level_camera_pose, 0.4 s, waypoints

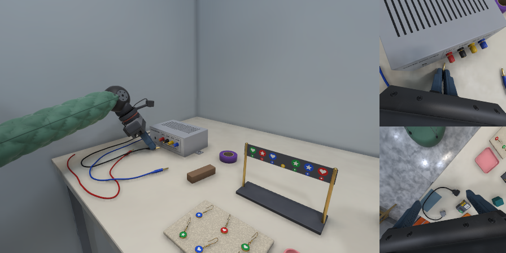R 233 55 -54, 0 100 0, -18 0 98, 110. L -146 290 674, 49 87 9, 18 0 -98, 6. Camera 307, -1 31 95, 100 2 0
R558514237500600500482500598110 L464572419549587509518500402006

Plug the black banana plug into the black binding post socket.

L463572418549587510519500402000
